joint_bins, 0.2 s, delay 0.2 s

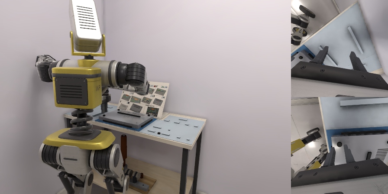R joints 69 2 -82 87 68 -95 2, 388 68 69, 1 0 -100, 99 -17 1, 28. L joints 101 45 -112 83 -80 77 -31, 510 272 132, -1 -1 -100, 91 40 -1, 70. Torso joints 365. Base. Camera -740 -379 427, 97 13 -20, 14 -99 3

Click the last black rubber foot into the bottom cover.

123 162 131 169 130 125 134 65 128 128 128 128 128 128 128 161 128 128 128 128
